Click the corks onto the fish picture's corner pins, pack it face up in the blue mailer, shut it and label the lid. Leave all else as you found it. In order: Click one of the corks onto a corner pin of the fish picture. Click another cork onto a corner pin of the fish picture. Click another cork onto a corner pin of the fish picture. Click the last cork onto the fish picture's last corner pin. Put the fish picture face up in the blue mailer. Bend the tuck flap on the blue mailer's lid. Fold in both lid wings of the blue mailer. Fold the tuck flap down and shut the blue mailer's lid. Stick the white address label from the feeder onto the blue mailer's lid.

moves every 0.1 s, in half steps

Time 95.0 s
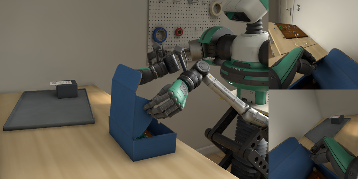C515 R491562490443552437426500567000t517538624i521553626m505551624r488554621l473549609e532547586 L514562441414552498498500600000t516463624i521448626m504448624r488444621l472451610e624583448

R534524501483498516500 L523524522499502522500
R534528503481498517500e518546517 L523528520498502524500m500499501
R532530505479496517500e524558518 L521530519500502526500
R530532504479496517500t499508497m501498499e526558518 L522532517500502526500
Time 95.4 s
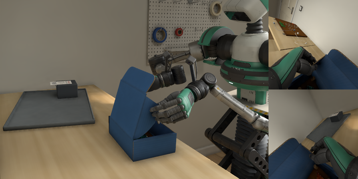C515 R497566491437535431426499567001t516538624i522555627m504553625r488554621l473549609e535555590 L519565444406535497497500600001t516463624i521447626m504447625r488444621l472451610e636589450

R528534504482496515500e528556516 L520536515500502526500
R526534504482496515500e530552515 L518536513500504524500
R522532503482498513500e532548515 L514532512499504520500t500493498m500502499
R518526501486498510500e529540510 L511526510500502516500
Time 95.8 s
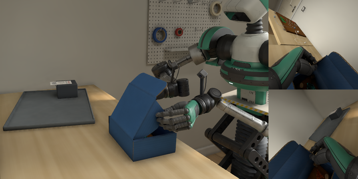C515 R502571493434518427426500567001t515538624i522554627m504554626r488554621l473549609e541566593 L524570446402517498498500600001t515463624i521447626m504446626r488444621l472451610e647593453

R512516498493496505500e517524507 L503518509
L499510506
Rt501507498m500495497
hold
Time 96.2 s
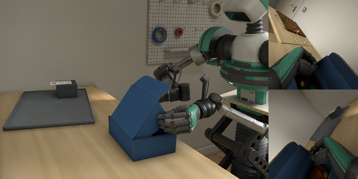C515 R503572494434513427426500567001t515538624i522555627m504554626r488554621l473549609e543569594 L525572447401513497497500600001t515463624i521447626m504446626r488444621l472451610e649594454

Rt501506498
R503502496t500503499i499495498m500498499
R502502498t500501500i500501500m500500501e506506503 L498504500
R502502500t500499500m500501500r500501500l500501500e509512505 L498504498
R500502502t500498500i500501500m500502500r500502500l500502500e511512506 L500504498
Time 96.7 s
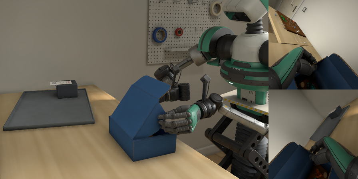C515 R503572494434514426425500566005t515537624i522557627m504556626r488555621l473550609e544570595 L525572446401513498498500600001t515463624i521448626m504446626r488444621l472451610e649594453

Rt500498500i500501500m500502500r500503500l500503500e507508505 Li499511496
Rt500497500i500503500m500503500r500504500l500504500 L498504500
R500500500t500491500i500514499m500509499r500510501l500513500
Rt500490500i499512498m500510499r500510501l500517500 Li499509496
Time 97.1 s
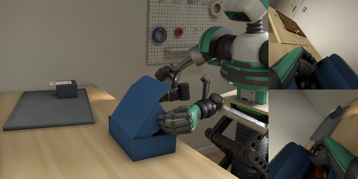C515 R503573494435514426425500566013t514533624i522561627m504560626r488560621l473556609e545571595 L525572446401513498498500600001t515464624i521449626m504447625r488444621l472451610e649594453

Rt500494501i499507499l500513500
Rt501498500r500503500l500507500
Ri500499500
R511500506
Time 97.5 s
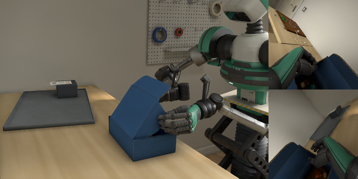C515 R503573494435514426425500566026t515527624i521568626m504568625r488568622l473569609e545571595 L525572446401513498498500600001t515464624i520449625m504447625r488444621l472451610e649594453

R528498516i500499500e518520513
R544498529e535534523
R557498537e544538529
R558484533502498500500e543534527
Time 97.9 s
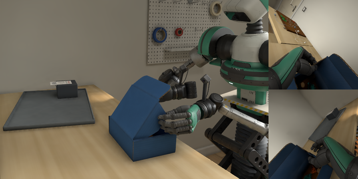C515 R513572500435515426425500566026t515527624i521567626m504568625r488568622l473570609e551577600 L525572446401514498498500600001t515464624i520449625m504447625r488444621l472451610e649594453

R549464524506496501500t500499500i500501500r500501500l500501500e538528518
R529436508510492500500t500493500i500506500m500506500r500507500l500507500e516512502
R509410493514488500500t500488500i500512500m500512500r500512500l500511500e484490485
R496396483516486500500t500487500i500513500m500513500r500513500l500513500e462476470
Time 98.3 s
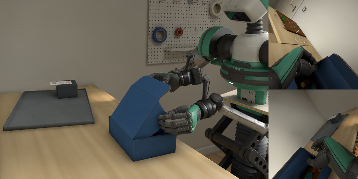C515 R518557501440521423420495560043t515518624i521576626m504576625r488577622l473579610e554579601 L525572446401514498498500600001t515464624i520449625m504447625r488444621l472451610e649594453

R493392479518484501500t500491500e455468461
R492400471520484499500e457464451
R492414460520482499500e458462443
R492436456522480499500
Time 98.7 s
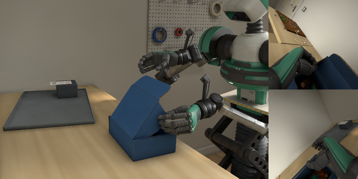C515 R517538494450533420414487549055t515512624i521582626m504582625r488583622l473585609e545572591 L525572446401514498498500600001t515464624i520449625m504447625r488444621l472451610e649593453

R491462462526476500500
R491476466528476500500
R491482468529476498500
R491486462529476498500
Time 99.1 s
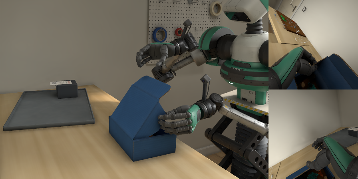C515 R516534487464550421407480530056t515512624i521582626m504582625r488583622l473585609e540565585 L525572446401514498498500600001t515464624i520449625m504447625r488444621l472451610e649594453

R492490460526476500500
R492494456526476500500
R490496456529476498500e484464473
R491496454529476498500e484460469
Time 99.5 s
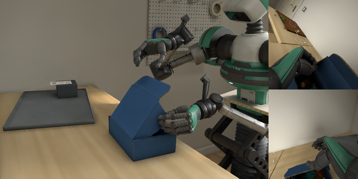C515 R515533478478566428403476508056t515512624i521582626m504582625r488583622l473585609e536559579 L525572446401514498498500600001t515464624i520449625m504447625r488444621l472451610e649594453

R491496454526476500500e487462468
R491498454526476500500
R491498454529476498500
R493502454529476498500 Lt499492498i500510496m500501500
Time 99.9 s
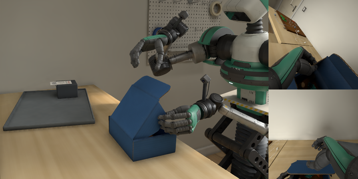C515 R513533468490580441404478486056t515512624i521582626m504582625r488583622l473585609e534551572 L525572446401514498498500600001t515464624i520449625m504447625r488444621l472451610e649594453

R494508459526476500500
R493514465526476500500
R493520467526476500500
R494520471524480500500 L498502502500502500500
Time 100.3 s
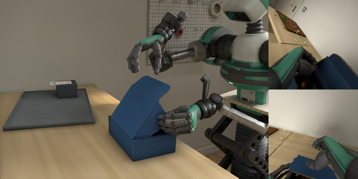C515 R512537461499590457408483466056t515512624i521582626m504582625r488583622l473585609e534545564 L525572446401514498498500600001t515464624i521449625m504447626r488444621l472451610e649594453

R495516477520484499500
R498510486512490500500
hold
hold
hold
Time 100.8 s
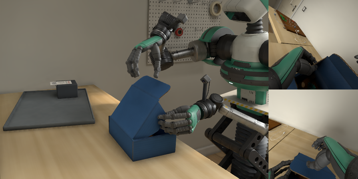C515 R512539459502593464410486459056t515512624i521582626m504582625r488583622l473585609e534542560 L525572446401513498498500600001t515464624i521449625m504447626r488444621l472451610e650594453

L500502500
R500502502
R503516505
R509532505
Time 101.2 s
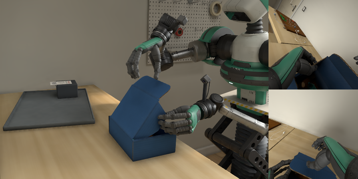C515 R513541459502593463410486459056t515512624i521582626m504582625r488583622l473585609e534543561 L525572446401513498498500600001t515464624i521449625m504447626r488444621l472451610e650594453

R515540508
R519540509
R515542508
R511546506
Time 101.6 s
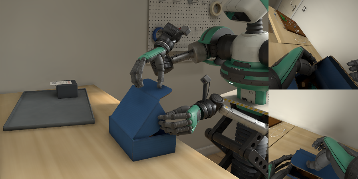C515 R516548461502593463410485459055t516512624i521582626m504582625r488583622l473585609e535549564 L525572446401514498498500600001t514464624i521449625m504447626r488444621l472451610e650594453

R502550500e502520514
R492550497e502516512 Lt502492498m500501499
R483550491t498499501
R479544489t498505501i500497500m500497500r500497500l500498500
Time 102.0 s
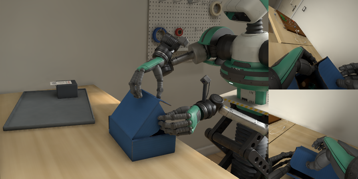C515 R515557461502593463410486459058t516509624i521582626m504582625r488583622l473585609e535553567 L525573446401514498498500600001t514464624i521449625m504447625r488444621l472451610e650594453

R485534494t499512500i500491500m500491500r500491500l500492500
R494522499t499502500i500499500m500499500r500495500l500494500
R502514502t499505499i500500499
R504512503t499504499m500503499
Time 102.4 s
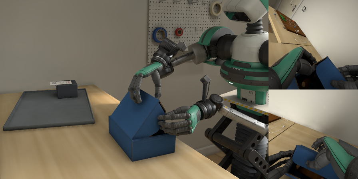C515 R514562460502593463410486459051t517514624i521579625m504580625r488577622l473578609e536554567 L525573446401514498498500600001t514464624i521449625m504447625r488444621l472451610e650594453

R504508501
R500506500
hold
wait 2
R492504497 Lt501496499i499505498
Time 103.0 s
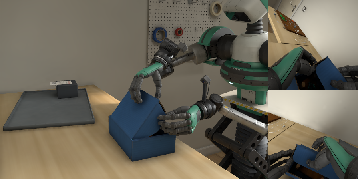C515 R514562460502593463410486459048t517516624i521578625m504579624r488577622l473578609e536555567 L525573446401514498498500600001t514464624i521449625m504447625r488444621l472451610e650594453

R488504496 Lt499500500i500501500m500501500
R490504497 Lt500501500i500499500m500499500r500499500l500499500
Lt500502500i500499500m500498500r500498500l500498500
Lt500502500i500498500m500497500r500497500l500497500
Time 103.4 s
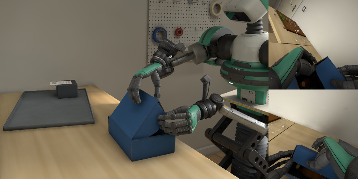C515 R513562460502593463410486459050t517514624i521578625m504579624r488577622l473578609e536555567 L525572446401514499499500600004t514466625i521447626m504446625r488443621l472450610e650594453

Lt500503500i500498500m500497500r500496500l500496500
Lt501507500i500489499m500490500r500491500l500490500
Lt501508500i500487500m500489500r500490501l500486500
Rt499506500i500496500m500496500r500496500l500497500 Lt501505500i500490500r500494501l500489500
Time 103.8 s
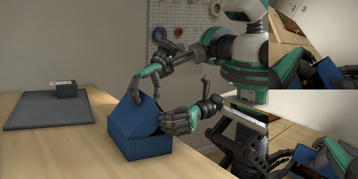C515 R513562460502593463410486459048t517516624i521578625m504579624r488577622l473578609e536555567 L525572446401514499499500600020t515472625i521437625m504437625r488434621l472440610e650594453

R498502500 L498502500l500492500
Lr499500500l500495500
Rt498505499i500498500m500498500r500499500l500497500
hold
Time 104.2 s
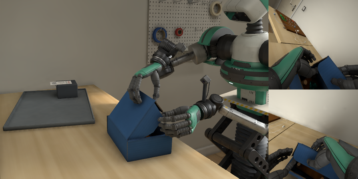C515 R513562460502593463410486459042t517518624i521574625m504575624r487575622l473575609e536555567 L525573446401514499499500600026t515474625i521433626m504433625r487432622l472431610e650594453

hold
Rt499504500 L519498507
L543498512e537500495
L564496518e558496492
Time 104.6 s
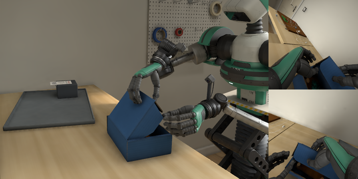C515 R513562460502593463410486459041t517519624i521574625m504575624r487575622l473573609e536555567 L531572448401514499499500600026t515474625i521433626m504433625r487432622l472431610e653594453

L575494515500502498500e569492488
L568484492499510492500e570474462
R500504500t499506499i500498500m500497500l500498500 L552474463496518485500e567448429
R504510501497502506500 L537462441495526481500e563418404
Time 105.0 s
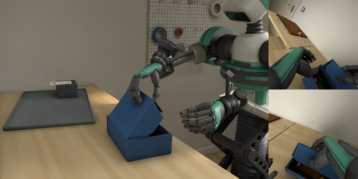C515 R513562460502593463410486459040t517519624i521573625m504575625r487576622l473573609e536555567 L543570446402519505505501600026t515474625i521433626m504433625r487432622l472431610e668588445

R510516503494502513500i500498500 L529458429495530479500e562390396
R517522507493500519500r500498499 L527456427497530477500e561366400
R519526509491500521500 L525456429497530477500e557346414
R519530509491500523500t499505500 L521464442497524481500e548354438
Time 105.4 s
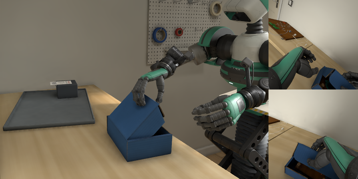C515 R516566461489590457413470461039t517520624i521572625m504575625r487575621l473571609e537559572 L550561430411536527529501596026t515474625i521433626m504433625r487432622l472431610e680561424

R519528509491500523500t499506500i500498500m500497500r500499500 L514472458498518488500
R517528509489500523500 L508484477499510492500
R517530509489502523500 L501494492
R515530508491502523500t499506499i500497500m500495499l500498500
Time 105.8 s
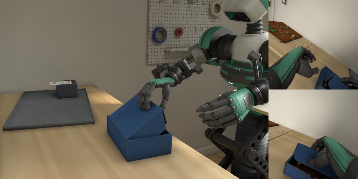C515 R520571462474583451419453464038t517520624i521572625m504575625r487576622l473571609e539564577 L551558426415541532535500594026t515474625i521433626m504433625r487432622l472431610e685544419

R513530506491500523500e511520522
R513530506489500523500t499506499l499500500e513520522
R513530508489500523500
R509528505491500521500t499507499l500499500
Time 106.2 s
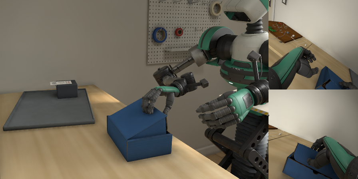C515 R522576463461574445429438468038t517520624i521572625m504574625r487576622l472571610e542569581 L551559426415541532535500594026t515474625i521433626m504433625r487432622l472431610e685545419

R507522505493502517500
R504514503
R502506502497500504500
hold
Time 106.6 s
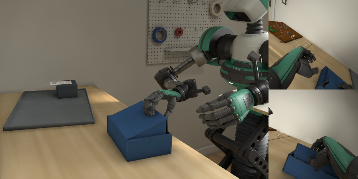C515 R523578464457570443432433470037t517521624i521572625m504574625r487575622l472571610e544571583 L551559426415541532535500594026t515474625i521433626m504433625r487432622l472431610e685545419

R500502500
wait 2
L500498500
hold
L502498502
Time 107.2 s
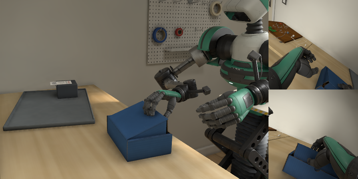C515 R523579464457569443433433470037t517521624i521572625m504574625r487575622l472571610e544572583 L551558426415541532535500594026t515474625i521433626m504433625r487432622l472431610e685544419

hold
L500500500
hold
R500500500503500496500t500503500i500498500m500497500r500499500
R502498502503500490500t500501500i500501500m500500501r500500501l500501500
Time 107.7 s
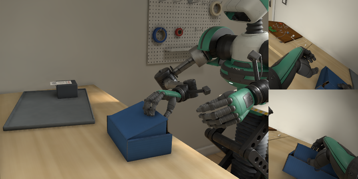C515 R523579464457570443432433469038t517520624i521572625m504574625r487575622l472571610e544571583 L552558426415541532535500594026t515474625i521433626m504433625r487432622l472431610e685544419

R506498503506500487500t500499500m500501500r500501500
R507498505506500485500t500499500i500502500m500502499r500502500l500502500
R509498505506500485500t500497500i500502500m500502499r500502499l500502500
R510498503506500485500t500496500i500503500m500502500r500502500l500503500
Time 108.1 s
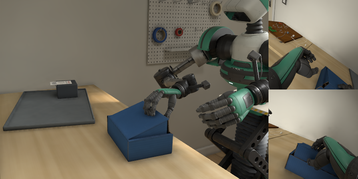C515 R524578465464576446426441467041t517519625i521574626m504578626r487578622l473573610e543570582 L552558426415541532535500594026t515474625i521433626m504433625r487432622l472431610e685544419

R508498503508500485500t499492500i500510500m500507500r500507500l499513500
R508498503509500483500t499491500i500513499m500509499r500510499l499514499e491488493
R507502507506502487500t499493500i500509500m500508499r500509499l501509499
R506512511503500492500i500502500m500504500r500505499l501503499
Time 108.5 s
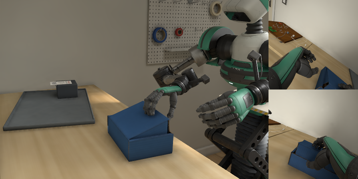C515 R526579466473583450420452464062t516510625i521587625m504588625r487589621l472587609e542569581 L552558426415541532535500594026t515474625i521433626m504433625r487432622l472431610e685544419

R506522515m500498500r500498500
R504530517r500495501
R502532514m499494500r500494501
R502530512m499494500
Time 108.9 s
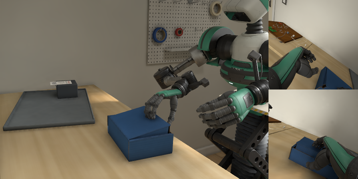C515 R527583468474583451420453463064t515508625i521586625m504589625r488589621l473588609e543571585 L552558426415541532535500594026t515474625i521433626m504433625r487432622l472431610e685544419

R500528510r500496500l500500501
R499526508m500496500r500496500
R499526508
R499526508m500497500l499500500e503502509
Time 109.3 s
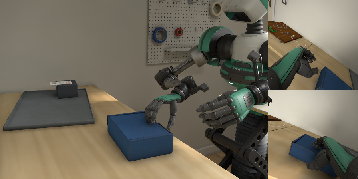C515 R527588470474583450420453463062t515508625i521586625m504585625r488587622l473588609e544572587 L552558426415541532535500594026t515474625i521433626m504433625r487432622l472431610e685544419

R499524508r499497500l500499500
R497524506
hold
Rm498494500r498493500l500501500
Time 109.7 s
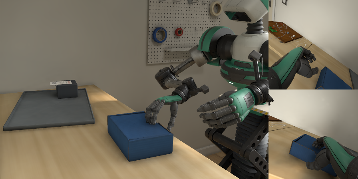C515 R528589471472582450421451463064t515508625i521586625m505588625r489590621l474584611e544572588 L552558426414541532535500594026t515474625i521433626m504433625r487432622l472431610e685544419

Rm498493500r497493500l500501500
R495508503t500497500i500503500m498496500r497496500l499507498
R496488501
R498464498i500502500
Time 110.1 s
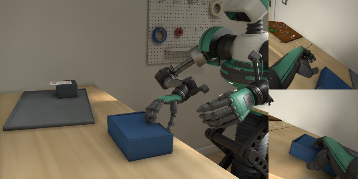C515 R528588471473583451420452463066t515506625i521588626m504586625r487588621l473589609e544572588 L552559426414541532535500594026t515474625i521433626m504433625r487432622l472431610e685544419

R503440490m499499500
R518434472m500503500r501502500e487482454
R533442444m501504500e491486422
R544450420r501502500e501488399
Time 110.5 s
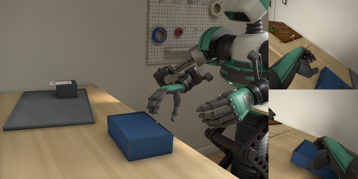C515 R531576465474583451419453464067t515506625i521588625m503587625r487587621l473591609e542569578 L552558426415541532535500594026t515474625i521433626m504433625r487432622l472431610e685544419

R548454410r501501500e510488390
R544458422e516484403
R535468441r500501500e515486427
R521478465
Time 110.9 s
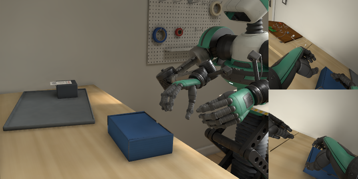C515 R540568448474583451419453463068t515505625i521588625m504588625r488588621l473591609e545566558 L552558426414541532535500594026t515474625i521433626m504433625r487432622l472431610e685544419

R508490485
hold
hold
hold
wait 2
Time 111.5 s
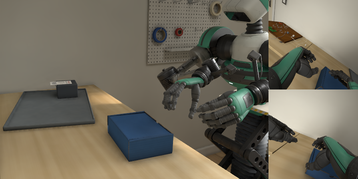C515 R541566446474583451420453463068t515505625i521588626m504588625r487589621l473591609e545565556 L552558426415541532535500594026t515474625i521433626m504433625r487432622l472431610e685544419

B503497494
B507491485
B512483473
B517476463
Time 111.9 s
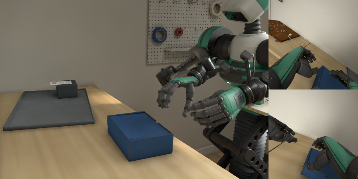C515 R537566450472583452419453466068t515505625i521588626m504588625r487589621l473591609e542565562 L547558429415541534538500593026t515474625i521433626m504433625r487432622l472431610e676544420

B522469453
B526464444
B529459436
B531455429
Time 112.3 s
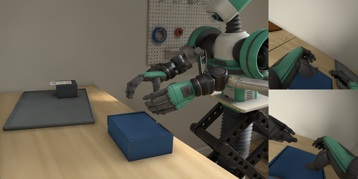C515 R505566478465583457414453480068t515505625i521588626m504588625r487589621l473591609e531565585 L511558456423541548553500585026t515474625i521433626m504433625r487432622l472431610e640544424

B533452424
B534449421
B535448419
B535447419
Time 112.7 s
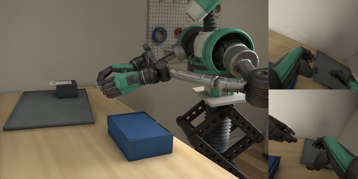C515 R476567517457583465412453498068t515505625i521588626m504588625r487589621l473591609e522565622 L478559494434541563569500573026t515474625i521433626m504433625r487432622l472431610e592544439

B535448420
B533450423
B531454427
B529458433
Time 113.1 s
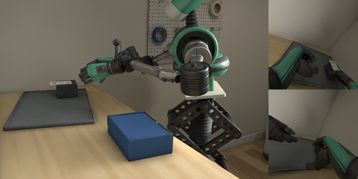C515 R451567575450583477414454520068t515505625i521588626m504588625r487589621l473591609e522565659 L447559553452541577585500553026t515474625i521433626m504433625r487432622l472431610e548544466

B527462440
B523468449
B519474459
B514481469
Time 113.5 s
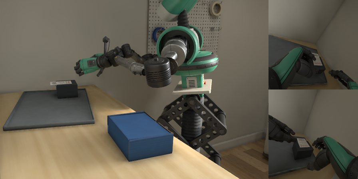C515 R443567612447583485418454534068t515505625i521588626m504588625r487589621l473591609e526565684 L436559591465541584592500539026t515474625i521433626m504433625r487432622l472431610e523544489

B509488480
B504495491
hold
hold
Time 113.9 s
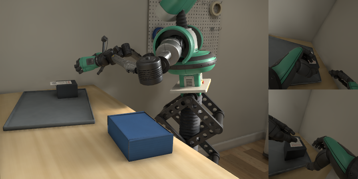C515 R443566621446583487419453536068t515505625i521588626m504588625r487589621l473591609e528565690 L435558599468541585593500536026t515474625i521433626m504433625r487432622l472431610e517544495

hold
hold
hold
hold
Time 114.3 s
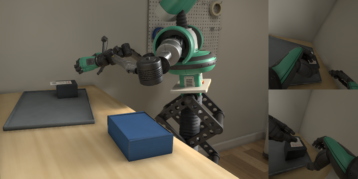C515 R443566620446583487419453536068t515505625i521588626m504588625r487589621l473591609e528565689 L435558599468541585593500536026t515474625i521433626m504433625r487432622l472431610e517544494

hold
hold
Lt500503501i499495501m500502498
Lt500514502i498483502m501514488r501510495l501504499
